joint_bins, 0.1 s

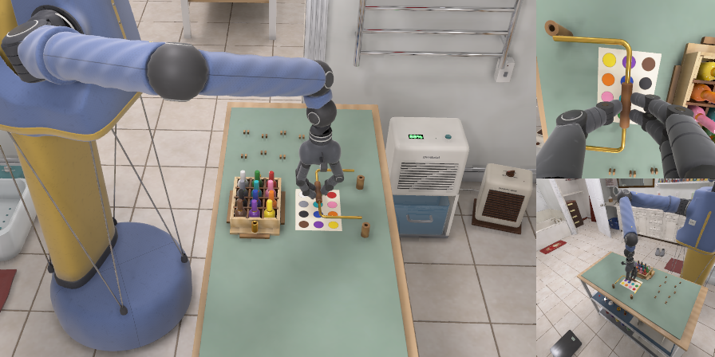R joints 110 24 -123 97 -63 14 -37, 806 -107 80, 2 1 -100, -94 -33 -2, 10, tips 0 -16 176, 15 16 177, -15 16 177. Torso joints 690. Base. Camera 1113 -1448 1309, -24 71 -66, 95 32 0

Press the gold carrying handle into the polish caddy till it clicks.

127 125 128 119 128 130 125 0 128 128 128 128 128 128 128 128 128 128 128 128 128
